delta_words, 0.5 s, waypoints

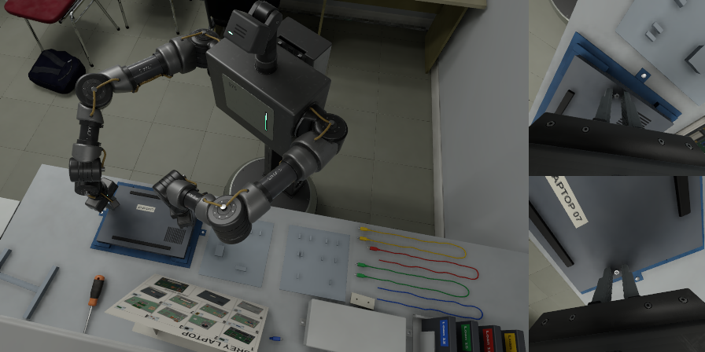R -566 1198 458, 0 100 0, -38 0 -93, 17. L -272 1198 400, 1 100 0, 22 0 -98, 17. Base. Camera 1239, 0 90 44, 100 0 0

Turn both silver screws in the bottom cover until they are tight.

R away 1 cw 10 close 10 L near 1 cw 10 close 10 B500500500
